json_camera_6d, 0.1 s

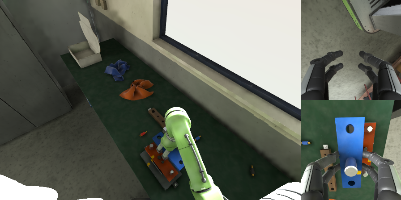R 90 233 659, 0 64 76, -79 47 -39, 49, tips 18 -32 146, 18 33 146, -18 33 146, -18 -32 146. L -365 790 739, 1 85 53, 78 33 -54, 39, tips 18 28 147, 18 -28 146, -18 -28 146, -18 28 147. Base. Head 0 50. Camera 1648, 0 -64 -77
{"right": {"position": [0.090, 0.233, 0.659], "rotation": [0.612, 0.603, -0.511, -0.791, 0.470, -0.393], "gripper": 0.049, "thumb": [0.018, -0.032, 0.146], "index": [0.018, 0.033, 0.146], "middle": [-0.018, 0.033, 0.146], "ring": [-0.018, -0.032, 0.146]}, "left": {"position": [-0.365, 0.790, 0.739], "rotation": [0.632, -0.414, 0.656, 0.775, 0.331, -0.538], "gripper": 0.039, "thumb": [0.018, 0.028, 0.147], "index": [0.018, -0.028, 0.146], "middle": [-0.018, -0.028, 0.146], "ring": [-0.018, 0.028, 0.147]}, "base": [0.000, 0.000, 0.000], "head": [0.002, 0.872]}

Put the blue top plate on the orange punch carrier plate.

{"right": {"position": [0.077, 0.240, 0.651], "rotation": [0.612, 0.603, -0.511, -0.791, 0.470, -0.392], "gripper": 0.034, "thumb": [0.018, -0.004, 0.136], "index": [0.018, -0.009, 0.129], "middle": [-0.018, -0.008, 0.129], "ring": [-0.018, 0.008, 0.129]}, "left": {"position": [-0.365, 0.790, 0.739], "rotation": [0.631, -0.413, 0.656, 0.776, 0.332, -0.537], "gripper": 0.040, "thumb": [0.018, 0.028, 0.147], "index": [0.018, -0.028, 0.147], "middle": [-0.018, -0.028, 0.147], "ring": [-0.018, 0.028, 0.146]}, "base": [0.000, 0.000, 0.000], "head": [0.001, 0.872]}
